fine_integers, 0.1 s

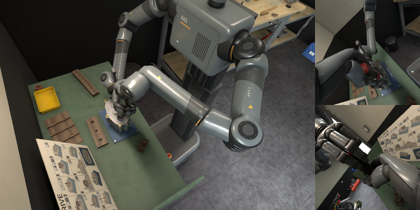R 420 -7 1085, -49 87 1, 87 49 -1, 4, tips 17 37 123, 24 58 124, 6 57 125, -14 57 121. L 438 -32 1137, 0 1 -100, 13 99 1, 32, tips 17 -22 123, 26 -71 124, 6 -72 124, -13 -41 62. Base. Camera 698 392 1807, -42 -39 -82, -77 62 10
41999,-658,108469,-8238,-13924,-8211,434,1686,3653,12341,2446,5763,12422,560,5711,12484,-1351,5743,12088,43768,-3171,113683,-1990,-31345,-110,3234,1709,-2248,12310,2573,-7099,12420,560,-7165,12415,-1325,-4061,6162,0,0,0

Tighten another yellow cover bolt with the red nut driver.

41892,-581,108534,-8240,-13939,-8211,353,1695,3661,12379,2442,5744,12416,560,5740,12465,-1393,5766,12091,43476,-3085,113670,4568,-31058,-105,3609,1717,-2100,12307,2573,-7299,12420,560,-7314,12412,-1325,-4061,6362,-2,-1,0
